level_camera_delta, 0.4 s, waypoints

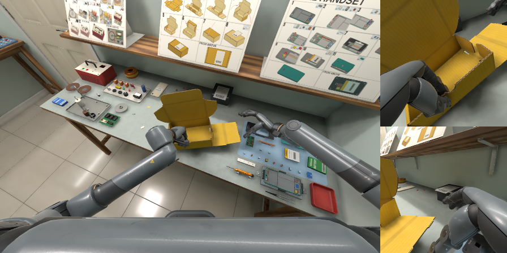R 272 579 425, -69 71 17, -4 -27 96, 96, tips 17 -13 122, 29 106 123, 6 107 125, -18 107 121. L -26 598 329, 25 96 -9, -14 -6 -99, 0, tips 17 -36 123, 24 -50 125, 6 -48 123, -12 -46 120. Base. Head 0 54. Camera 1469, 0 81 58, 100 0 0

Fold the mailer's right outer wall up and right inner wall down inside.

R492514512503512516500t500500501i500501499m500500500r500500500 L500490501500500491500t506462480i498524487m500509495r500503498 B500500500
